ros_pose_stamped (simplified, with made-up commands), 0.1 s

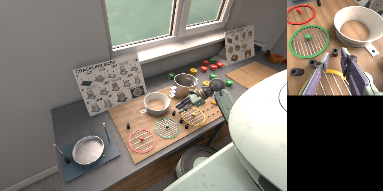R 591 -271 66, 30 61 -73, 90 -44 0, 28. Base. Camera 180 211 736, 64 -35 -69, -48 -88 0
pose: {position: {x: 0.5906, y: -0.2712, z: 0.0661}, orientation: {x: -0.791, y: -0.490, z: -0.311, w: 0.194}}
gripper: {position: 0.0281}
base: {forward: 0.0000, left: 0.0000, turn_left: 0.000}

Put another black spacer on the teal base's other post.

pose: {position: {x: 0.5979, y: -0.2561, z: 0.0482}, orientation: {x: -0.791, y: -0.490, z: -0.310, w: 0.193}}
